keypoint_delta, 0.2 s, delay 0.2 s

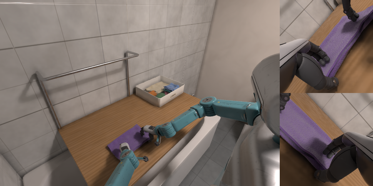R 33 739 648, -17 97 17, -71 -24 67, 46, tips 15 17 124, 21 77 125, 4 77 125. L -94 740 517, -9 97 22, 36 24 -90, 46, tips 15 -16 124, 21 -77 125, 4 -77 125. Base. Camera 762, -1 51 86, 100 1 0

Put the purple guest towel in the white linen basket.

R500501502488496510504499495t500506500i500495500m500495500 L500501501493496516502499495t500494500i500505500m500505500 B500500500
